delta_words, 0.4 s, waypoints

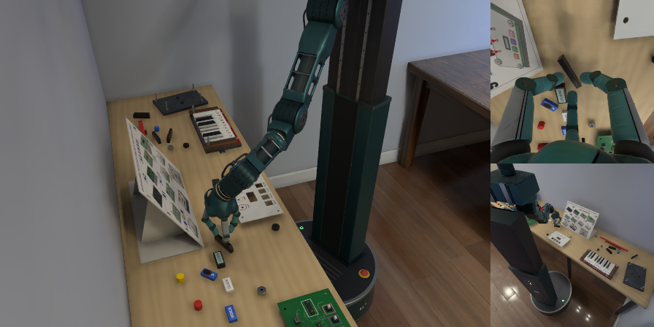R -93 897 916, 0 100 1, 95 0 -30, 31, tips 0 -24 153, 20 12 153, -21 12 152. Base. Camera 954, -2 58 82, 100 3 0

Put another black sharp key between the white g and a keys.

R left 5 down 27 near 2 tipaway 0 close 1i500500500m500500500 B500500500
